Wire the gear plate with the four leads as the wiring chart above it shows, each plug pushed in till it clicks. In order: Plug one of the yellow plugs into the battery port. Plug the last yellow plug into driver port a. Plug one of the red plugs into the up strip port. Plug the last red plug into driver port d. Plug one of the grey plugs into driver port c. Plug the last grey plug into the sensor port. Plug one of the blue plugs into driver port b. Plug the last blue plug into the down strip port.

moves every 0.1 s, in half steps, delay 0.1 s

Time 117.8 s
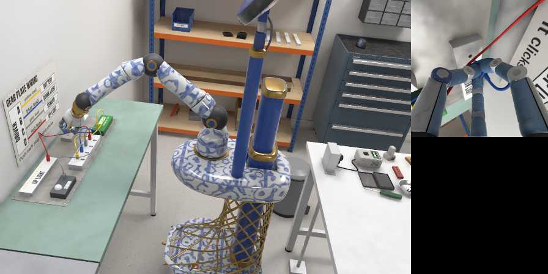C533 R361746620450579535435439546002t500495643i511502645m490502645e462654612

R502498501502484501500
hold
R500500500
hold
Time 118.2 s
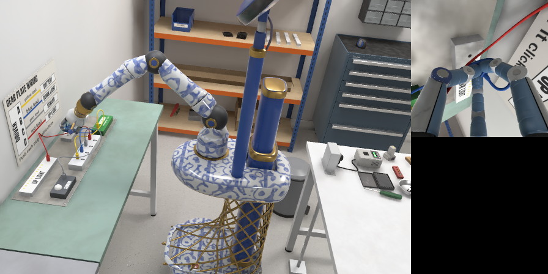C533 R361745620446578532432438538002t500495643i511502645m490502645e463653613

hold
hold
R498500499502508501500
R499500497505516503500
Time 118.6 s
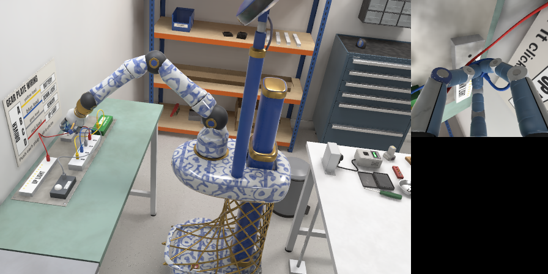C533 R362745620446578532432438539002t500495643i511502645m490502645e462654612

R501500496506520502500
R499500497506518502500
R498500499503512502500
R501500498502504501500
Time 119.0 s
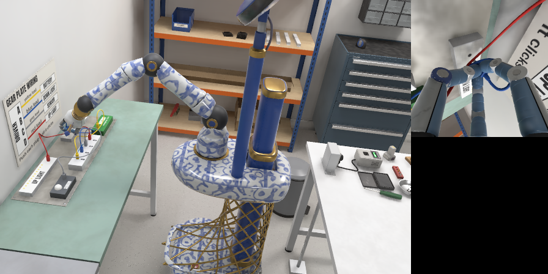C533 R361745620450576541438435544002t500495643i511502645m490502645e460655608

hold
R500500500
Rt500514491i473488480m527488480
R499508502t500515490i472488479m528488479
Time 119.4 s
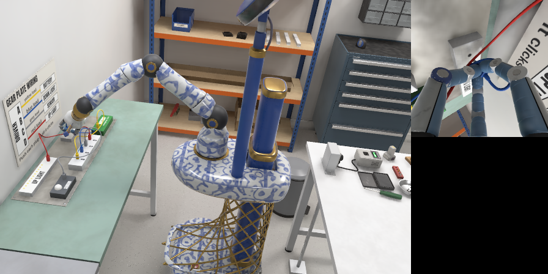C533 R361746620450576542439435545002t500495643i511502645m490502645e460655607

R499514502498500499500
R499516502
R499512502
R500508500
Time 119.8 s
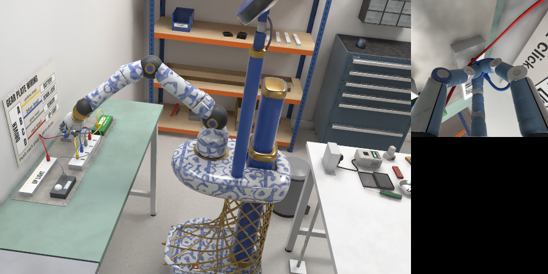C533 R361748620451576542439435546002t500495642i511503645m490502645e459657607

R500510500
hold
hold
hold
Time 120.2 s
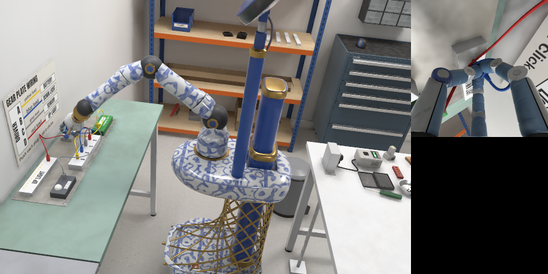C533 R361749620450576542439435545002t500496642i511503645m490503645e459657607

R500502500497500498500
R500496500494500498500
R499494502493500500500
R499496502493500500500
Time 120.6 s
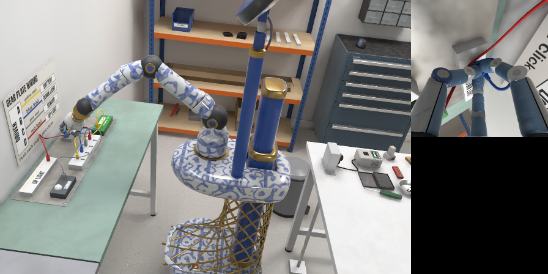C533 R361749620451577540439437547002t500496642i511503645m490503645e459657608

R500502500
R500506500
R500508500
R500510500
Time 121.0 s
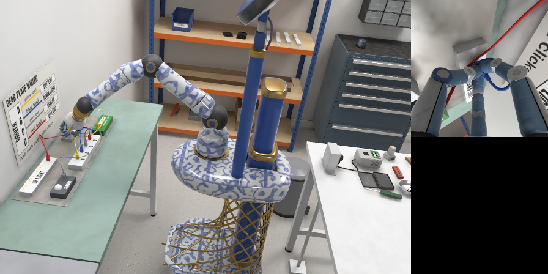C533 R362749620451578538439438549002t500496642i511503645m490503645e459657609

hold
hold
hold
R497514501i471487478m529486478
R497520501e493512507
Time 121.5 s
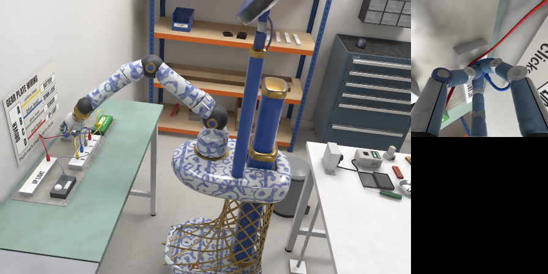C533 R362749620451578538439438549001t500496642i511503645m490503645e459657609

R499524502
R496526502
hold
hold
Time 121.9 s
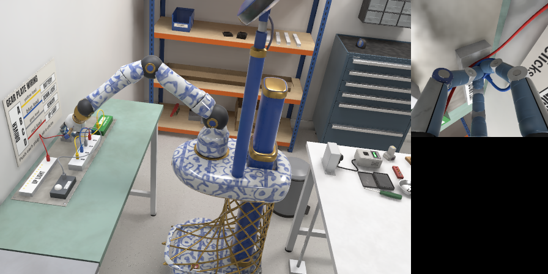C533 R362751620450578538439437549000t500499640i511504645m490503645e458658610

R497510501
R498500499t500505497i478490485m522490485
R498500499t500494503i492498496m508498496
Rt500486506i502505501m497505501
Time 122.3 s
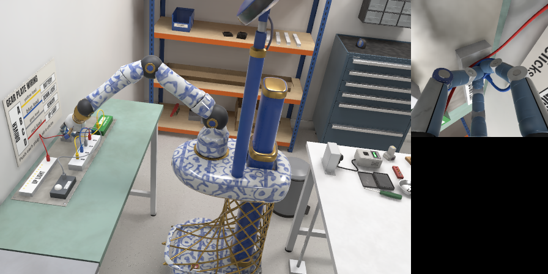C533 R362751620451578538439438549000t500498641i511503645m490503645e459657610

Rt500485506i504506502m496506502
Rt500486505i504506502m496507502
Rt500486505i503504501m498505501
Rt500486505i501502500m499502500
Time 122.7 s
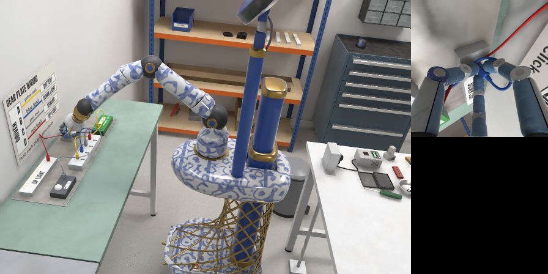C533 R361751620451578538439438549013t500490644i514508647m485508647e459657610

Rt500485505m500499499
Rt500484505
R503500499t500483506
R502494501t500483506
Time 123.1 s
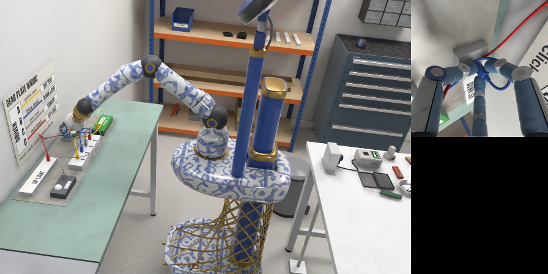C533 R361750620450578538439438549016t500486644i514509646m485509646e459657610

Rt500483506
hold
hold
Ri501500501
hold
hold
hold
Rt500488504
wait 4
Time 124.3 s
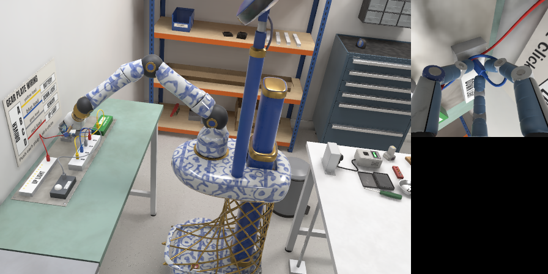C533 R361749620450578538439438548019t500482647i515508647m485509646e459657610

Rt500489504i500501500
Rt500501502i495498500m503498501
Rt500505500m504498500
Rt500506500i495497500
Rt500504498i495497497m505497497
Rt500512494i483490490m517490491
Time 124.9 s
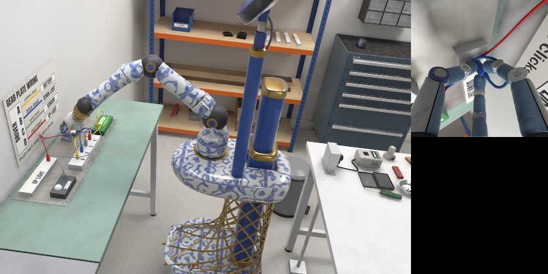C533 R361749620451578538439438549011t500489646i512507647m487507647e459657610

Rt500519488i474485480m527485481
Rt500520487i470484476m531484477
Rt500517489i471485477m529485478
R500500500499496502500t500515490i472486479m528486479
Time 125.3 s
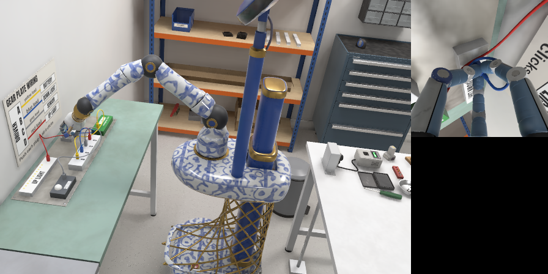C533 R361749620451578538439438549003t500495643i510504646m488504646e459657610

R499498502499486502500
R501498503500478500500t500515491i473487480m528487480
R502498504500472500500
R502498504500468500500
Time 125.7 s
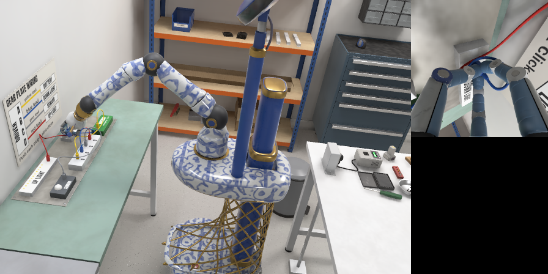C533 R362749620447578532433438541003t500495643i510504646m488504646e461655612

R502498504500468500500t500514491i474487480m527487481
R501498506499470502500i474487481m526488482
R501498506499472502500t500513492i475488482
R501498503500478500500m525488483
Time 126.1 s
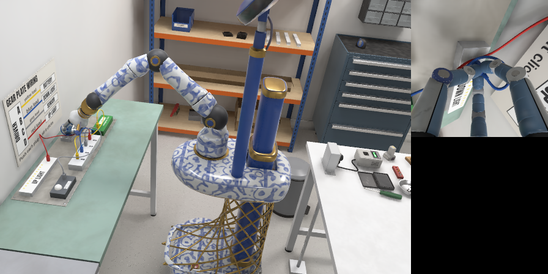C533 R362749621440578517425438523003t500495643i510504646m488504646e465653620

hold
hold
R499506502
R499512502t500512492i476488483
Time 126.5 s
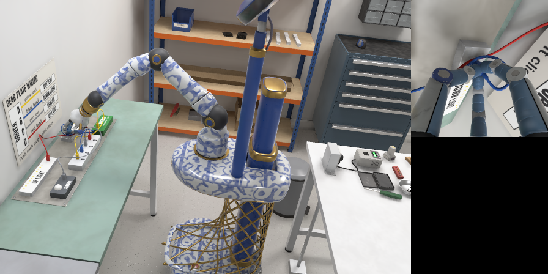C533 R362749621440578514424438519003t500495643i510504646m488504646e465653622

R497518501
R497522501
Rt500512493i475487482
Rt500512493i474486481m526486482
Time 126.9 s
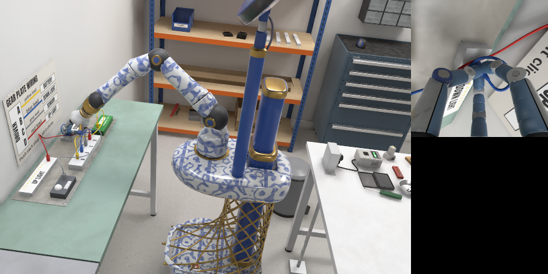C533 R362750621439578514425437519003t500496642i510505646m488505646e465654621

hold
hold
R496514502
R496508502
R497496501
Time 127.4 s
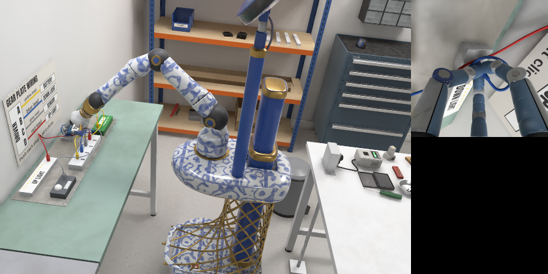C533 R362750621439578514424437519002t500496642i510505646m488505646e465654621

R500492500i475487482m525487483
R500494500
Rt500512492i476488483m524489483
Rt500512493i477489484m524490484
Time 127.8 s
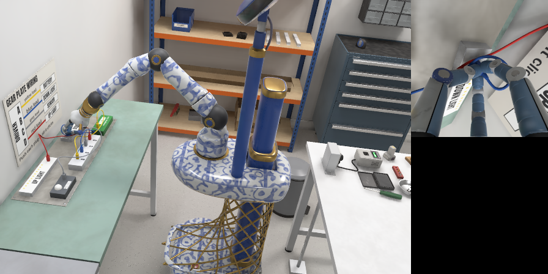C533 R362750621440578514424438520003t500495643i510503646m488504646e465654621

Rt500511493m523490485
Rt500509494i479491486m521491487
R500500500t500501498i489496493m512496493
R500502500t500491502i501503499m501503499
Rt500489503i505506500m497505500
Rt500488504i505506501m497506501
Rt500491503i504505501m497505501
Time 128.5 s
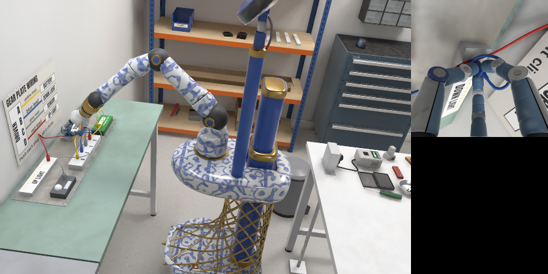C533 R362750621439578514424438520011t500488645i513505646m487505646e465654621

Rt500492503i502502501
R506496499t500488502i503502500m497502500
R511488498t500488502m498501500e512490508
R521476497t500489502i503502500
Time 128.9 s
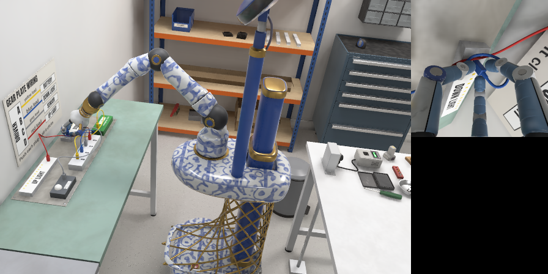C533 R362749621439578514424438520020t500483646i516509647m484510647e465653621

R528464494t500493502
R535452490t500498500i499500500m501499500
R543442490t500508497i493496497m506496497
R536452493t500505499i499500500m499500500
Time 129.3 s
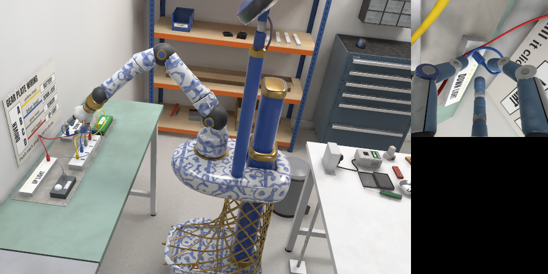C533 R369740619439578514424437519029t500473648i518511646m483510647e474643620

R518478495t500505499i497498499m503498499
R504496498t500506498i493496497m508495497
Rt500501500i502501501m498501501
Ri504502502
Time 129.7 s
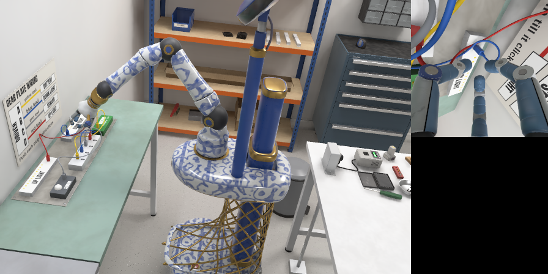C533 R372736618439578514424438519018t500480646i513508645m487508645e477641620

hold
R508490498t500494501i507504501m492504501
R525470495t500489500i511506500m489506500
R547454490t500489500i511506500m489506500
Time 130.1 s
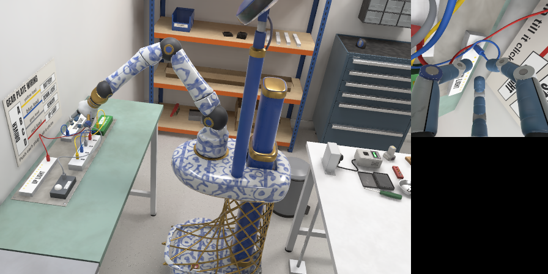C533 R373735618439578514424438520026t500479646i518510647m482510647e478640620

R568448488
R585452487
R595462486m499501500
R595470486
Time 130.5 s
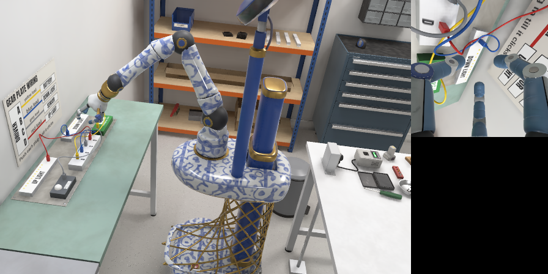C533 R390723616439578515425437519049t500468646i528516647m472516647e497627613

R588476486
R573484491
R557488494
R535492494
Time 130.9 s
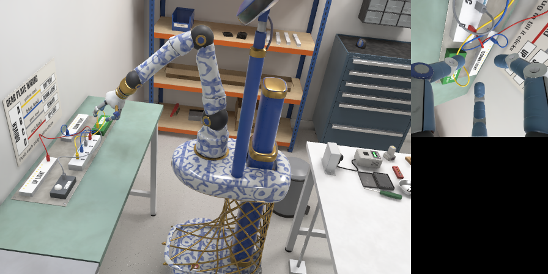C533 R406719613439578515425437519049t500468646i528516647m472516647e509621606

R517498497498500499500
hold
hold
hold
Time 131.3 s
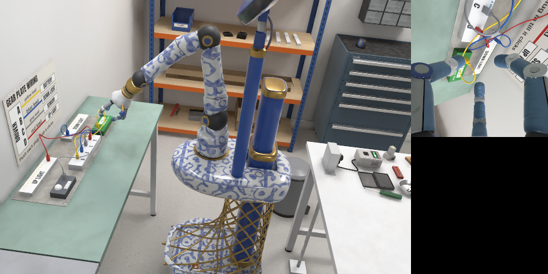C533 R411718613439578514424438520049t500468646i528516647m472516647e514620602

hold
hold
hold
hold
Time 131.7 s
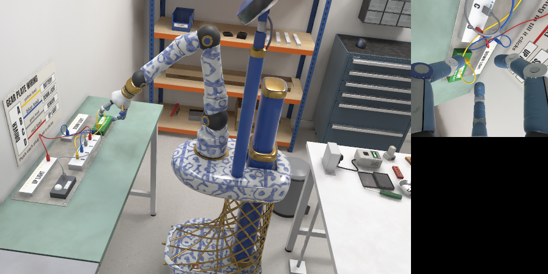C533 R411718613439578514424438520049t500468646i528516647m472516647e514620603

hold
hold
hold
hold
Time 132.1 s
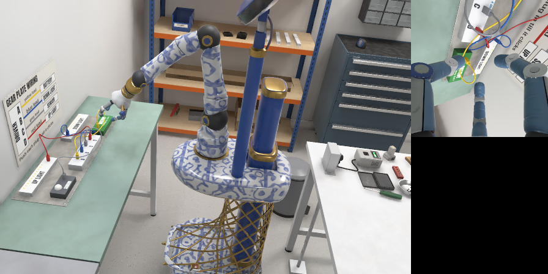C533 R411718613439578514424438520049t500468646i528516647m472516647e514620603

done
